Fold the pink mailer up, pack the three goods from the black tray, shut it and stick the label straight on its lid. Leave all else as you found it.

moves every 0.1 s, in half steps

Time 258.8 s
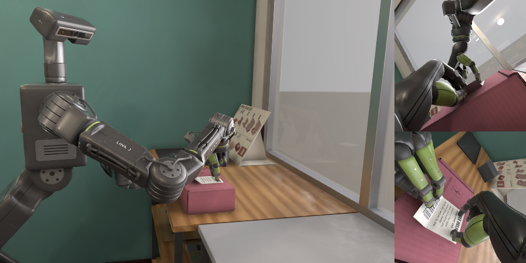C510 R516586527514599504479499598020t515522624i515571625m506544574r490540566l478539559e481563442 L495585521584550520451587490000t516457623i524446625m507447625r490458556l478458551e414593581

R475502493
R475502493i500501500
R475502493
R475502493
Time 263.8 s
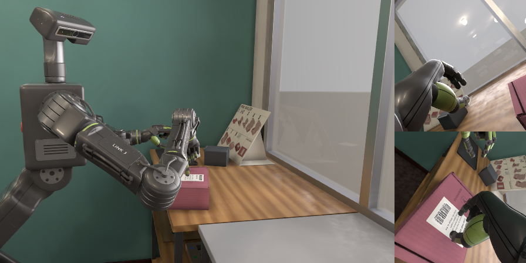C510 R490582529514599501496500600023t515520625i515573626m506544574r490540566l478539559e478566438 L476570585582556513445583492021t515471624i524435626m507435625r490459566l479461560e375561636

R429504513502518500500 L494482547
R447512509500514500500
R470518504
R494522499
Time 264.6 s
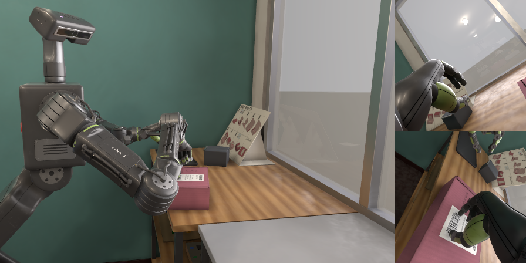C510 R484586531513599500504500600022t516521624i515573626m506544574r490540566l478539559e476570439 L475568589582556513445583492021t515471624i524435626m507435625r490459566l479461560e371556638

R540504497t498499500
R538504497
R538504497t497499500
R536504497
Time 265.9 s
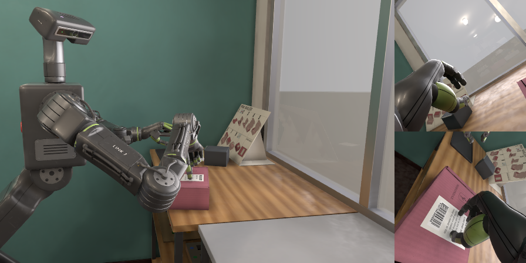C510 R495586531513599500504499600023t515521624i515573626m506544574r490540566l478539559e478568439 L476568589582556513445583492021t515471624i524435626m507435625r490459566l479461560e371556638

hold
hold
R496480497500498498500
R483460494499496496500
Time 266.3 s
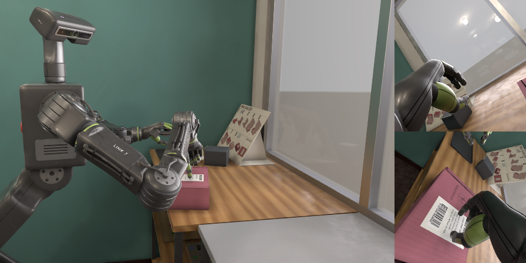C510 R494583531514599500503500600023t514520624i515573626m506544574r490540566l478539559e478567440 L476568589582556513445583492021t515471624i524435626m507435625r490459566l479461560e371556638

R449464493501488494500t501500500
R414482489501482490500
R397490487502478488500
R399494487502478488500
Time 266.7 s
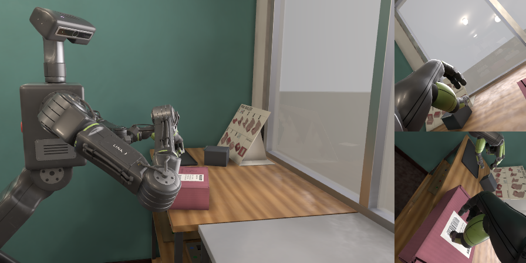C510 R476579529522597503490499599023t515520624i515573626m506544574r490540566l478539559e478567438 L476568589582556513445583492021t515471624i524435626m507435625r490459566l479461560e371556638

R410510490501480490500
R428526491501484492500
R459546495499490496500
R490558499
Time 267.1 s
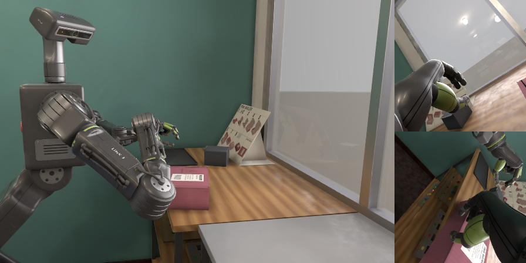C510 R464587528527596505480500598023t515520624i515573626m506544574r490540566l478539559e475571437 L476568589582556513445583492021t515471624i524435626m507435625r490459566l479461560e371556638

R514544502500500500500
R529522504
R535508505
R537500507
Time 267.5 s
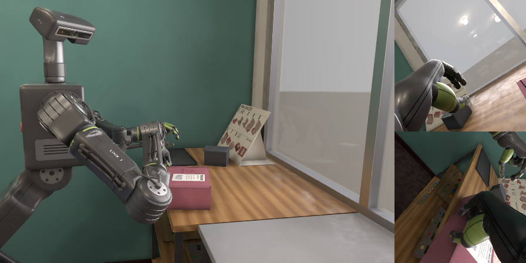C510 R470592530527596505480500598023t516520624i515573626m506544574r490540566l478539559e472573435 L476568589582556513445583492021t515471624i524435626m507435625r490459566l479461560e371556638

R537498507
R535498507
R537498505
R533498506
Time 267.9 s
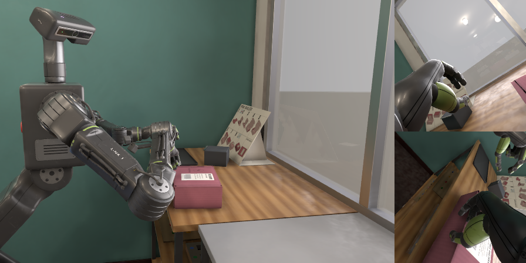C510 R478592531527596506480500598023t516520624i515573626m506544574r490540566l478539559e474571435 L476568589582556513445583492021t515471624i524435626m507435625r490459566l479461560e371556638

R521498503
Rt498500500
hold
hold
R483474494t498493500i500507500
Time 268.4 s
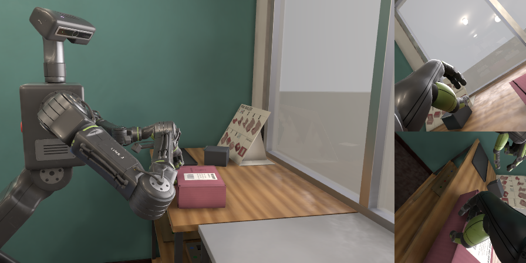C510 R480592532527596506480500598023t515520624i515573626m506544574r490540566l478539559e474571435 L476568589582556513445583492021t515471624i524435626m507435625r490459566l479461560e371556638

R468448488t498485500i500512500
R477424475503502504500t500488500
R496412456503506510500t501493500
R516432425506512515500
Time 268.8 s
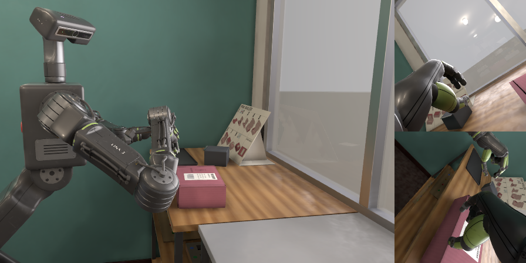C510 R476577526524597507482498598041t514508624i515585626m506544574r490540566l478539559e477564433 L476568589582556512445583492021t515471624i524435626m507435625r490459566l479461560e371556638

R529460399509516521500t501500500i500501500
R536474386511518523500
R537476384511518523500
R535478384511518525500
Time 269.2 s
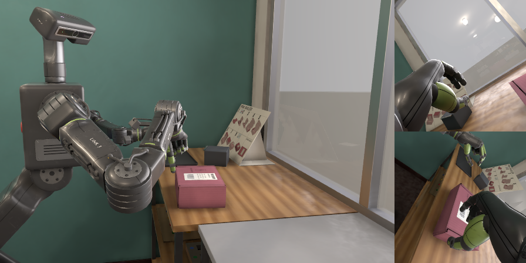C510 R482570503510599513496487599042t515508624i515585626m506544574r490540566l478539559e464553406 L476568588582556512445583492021t515471624i524435626m507435625r490459566l479461560e371556638

R533480395509518523500
R520486439
R508492481501504504500
hold
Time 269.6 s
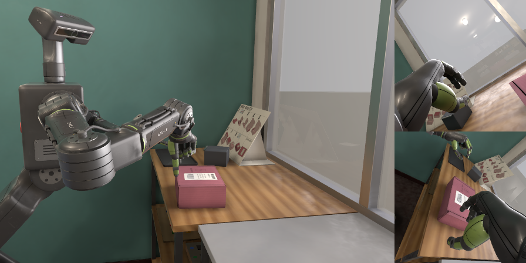C510 R486567489501598517506483598042t515508624i515585626m506544574r490540566l478539559e451538393 L476568588582556513445583492021t515471624i524435626m507435625r490459566l479461560e371556638

hold
hold
R498500500
hold
R498500502
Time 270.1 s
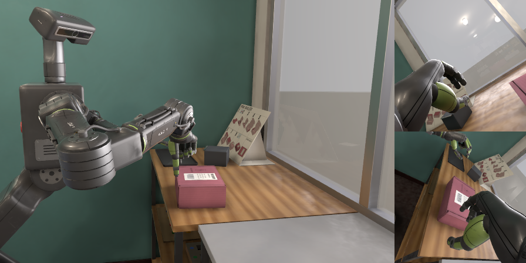C510 R486567489501599517506483598042t515508624i515585626m506544574r490540566l478539559e451538393 L476568588582556513445583492021t515471624i524435626m507435625r490459566l479461560e371556638

hold
hold
hold
R501476480t500488500i500513500 L495470525t500512500i500488500m500488500
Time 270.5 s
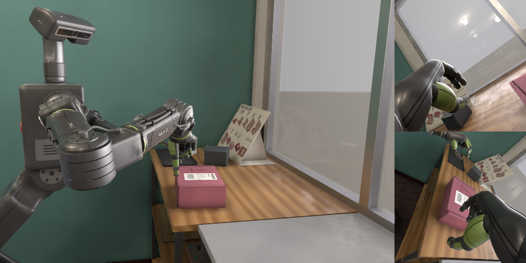C510 R486567489501599517506483598042t515508624i515585626m506544574r490540566l478539559e451538393 L476568588582556513445583492021t515471624i524435626m507435625r490459566l479461560e371556638

R503454463t500480498i500520498 L492444545t500524500i500476500m500476500
R501464474 L492456533t500534500i500466500m500466501
Lt500531498i500470498m500469500
Rt500497500
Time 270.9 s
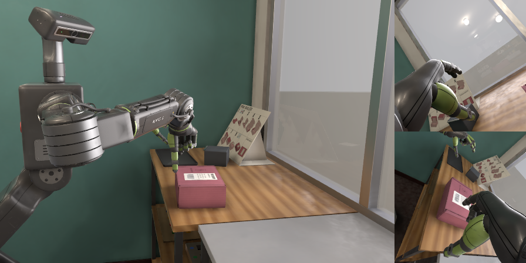C510 R486561484501598517506483598071t515488623i515605624m506544574r490540566l478539559e447527390 L475561595582556512445583492094t515508624i524398625m507398626r490459566l479461560e366548640

hold
hold
R500498500 L498498500
hold
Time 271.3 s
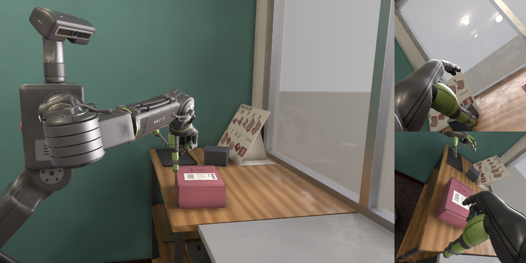C510 R487561484501598517506483598071t515488623i515605624m506544574r490540566l478539559e447528390 L475561594582556513445583492096t515512623i524395624m507394625r490459566l479461560e367548640

hold
hold
hold
hold
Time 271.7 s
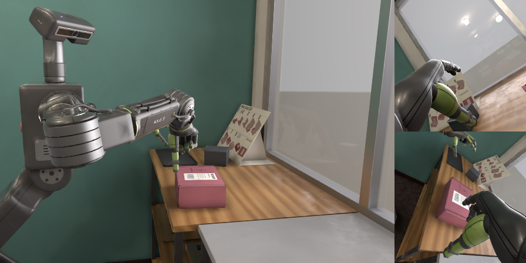C510 R487561484501599517506483598071t515488623i515605624m506544574r490540566l478539559e447528390 L475561594582556513445583492096t515512623i524395624m507394625r490459566l479461560e367548640

hold
hold
hold
hold
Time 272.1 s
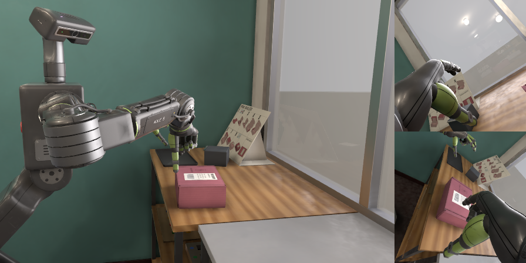C510 R487561484501599517506483598071t515488623i515605624m506544574r490540566l478539559e447528390 L475561594582556513445583492096t515512623i524395624m507394625r490459566l479461560e367548640

done
